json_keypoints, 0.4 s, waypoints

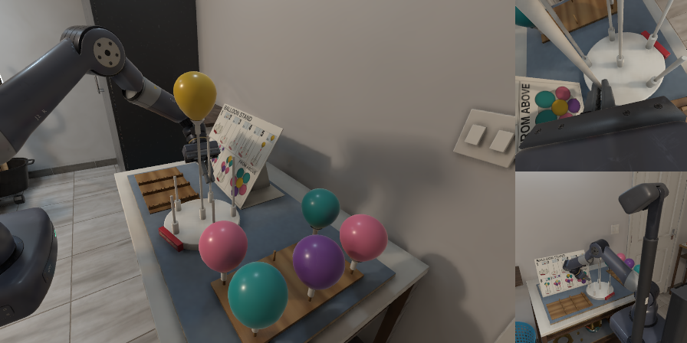R 582 111 960, -2 -70 -71, -100 3 0, 6. Base. Camera 321 -548 1340, 50 74 -45, 84 -54 5
{"arm": {"points": [583.7, 194.9, 1045.7, 594.5, 110.4, 960.2, 568.9, 111.1, 960.1]}, "base": [0.0, 0.0, 0.000]}

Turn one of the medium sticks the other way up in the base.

{"arm": {"points": [584.6, 195.4, 1036.3, 592.3, 110.9, 950.9, 572.3, 111.5, 950.8]}, "base": [-0.1, 0.0, 0.000]}
